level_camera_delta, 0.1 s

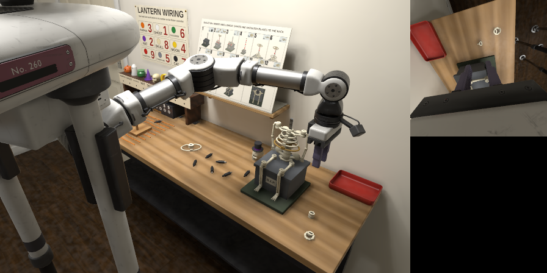R 321 474 680, 1 100 -1, -69 0 -73, 32. Base. Camera 1482, -1 50 87, 100 2 0

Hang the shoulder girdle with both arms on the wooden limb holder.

R490462535500500500500
